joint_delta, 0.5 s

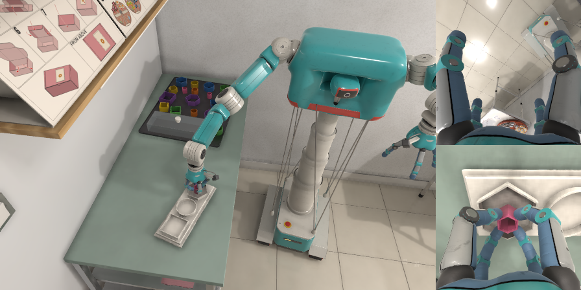R joints 48 39 -22 38 49 -84 46, 552 -490 905, 0 0 -100, 61 -80 0, 25, tips 0 -20 122, 19 0 122, 0 18 121, -19 0 122. L joints 87 54 -60 93 -81 104 -31, 474 213 1223, 0 0 -100, 0 -100 0, 126, tips 0 73 123, 73 0 123, 0 -73 123, -73 0 123. Torso joints 579. Base. Camera 1297 -179 1929, -69 -21 -69, -29 96 1

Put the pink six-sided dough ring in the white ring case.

R500502500504501497496507t500496500i504500500m500504500r496500500 B500500500
